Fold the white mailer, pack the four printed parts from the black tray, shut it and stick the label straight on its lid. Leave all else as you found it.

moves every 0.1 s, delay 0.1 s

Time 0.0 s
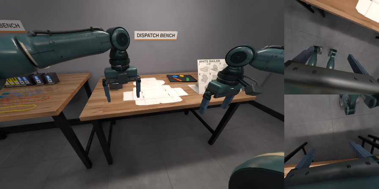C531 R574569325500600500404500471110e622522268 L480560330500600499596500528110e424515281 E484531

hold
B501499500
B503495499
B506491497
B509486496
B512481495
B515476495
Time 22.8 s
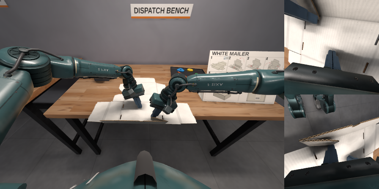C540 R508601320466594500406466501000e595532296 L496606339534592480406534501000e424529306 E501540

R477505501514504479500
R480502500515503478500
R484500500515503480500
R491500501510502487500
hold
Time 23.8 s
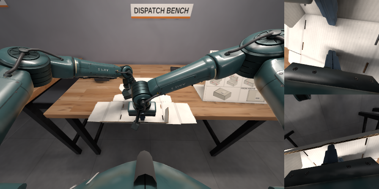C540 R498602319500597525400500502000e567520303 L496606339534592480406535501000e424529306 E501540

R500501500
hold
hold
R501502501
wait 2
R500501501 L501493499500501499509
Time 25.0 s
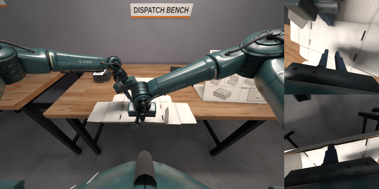C540 R498602318500597524400500502000e567520302 L484591341546588491412547504022e405524296 E501540

L453479509513498484500
R500503499501500500500 L453479509513498485506
R500508501506500500500 L452479508512498485500
R500512503512500499500 L453479509512498485508
R500511503517499500500e484495500 L455481514513498483500e473518467
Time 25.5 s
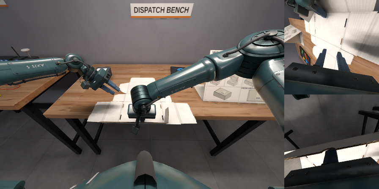C540 R498605318501595532400500503000e564520303 L460580345569571512428568514042e380532277 E501540

R499508502519499500500 L460484521514498481511
R500507502519500500500 L473491533516498480500
R500506501519500500500 L486497543517497479513
R500507502519500500500 L495502549518497478500
R500506502518500500500 L496503549518497479508
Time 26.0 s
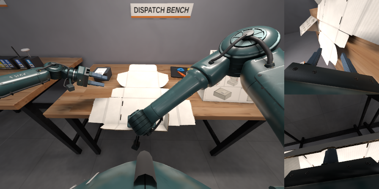C540 R497608318501578563400499502000e553520303 L447575363588535531455583533064e378545275 E501540

R499505502516500500500 L496503542515497482500
R499503501512500500500 L497502531511498486500
R500502501506500500500 L499501517507499492500
hold
L501500501500499500500
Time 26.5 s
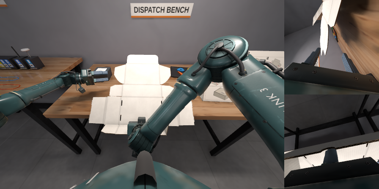C540 R497610319500566575400498502000e546524303 L446575377592510538472584547070e386557283 E501540

hold
hold
hold
L508499499500503498497
L517498499501507496488
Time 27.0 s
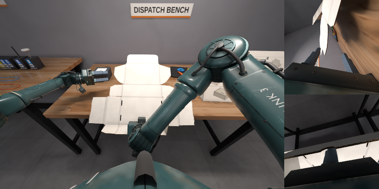C540 R497610319501566575400499502000e547524304 L447575377592509537473584547067e386557283 E501540

L527498499501510495500
L532497499500511495489
R500501500 L534498499500510496500
L533499499500508497487
L531501499499506498500e518499514
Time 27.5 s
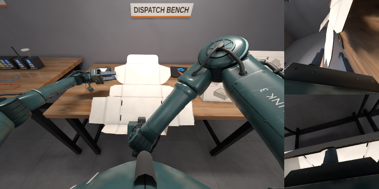C540 R497610319501566575400499502000e546524303 L463574376598502520488585551039e397560292 E501540

L529501500499506499491e519499512
L525500500500505499500e517500511
L519500500500504499500e514502507
L510500500
hold
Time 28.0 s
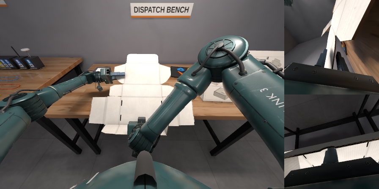C540 R497610319501566575400499502000e546524303 L474574376599500512494586551030e405560297 E501540

hold
L499500500499500500490
hold
L500500500500500500500
hold
hold
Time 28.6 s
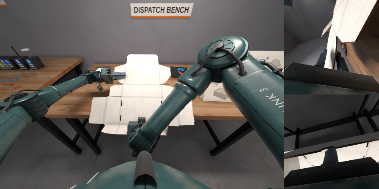C540 R497610319501566575400499502000e546524303 L474574376599500513493586551030e405560297 E501540

hold
hold
hold
L500500500500500500490
hold
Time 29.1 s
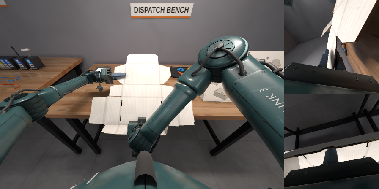C540 R497610319501566575400499502000e546524303 L474574376599500512494586551010e405560297 E501540

hold
hold
L500500501500500500490
hold
hold
hold
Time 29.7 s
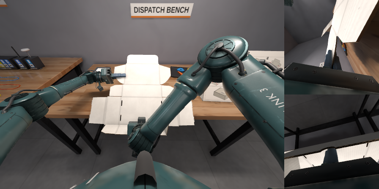C540 R497610319501566575400499502000e546524303 L474574376599500512494586551003e405560297 E501540

R500499500
R501489499496499500500
R502478499491498501500 L499500500
R502476509486497502500
R502481520483497503500 L499500501
R503484527482497503500 L499500502500499500500
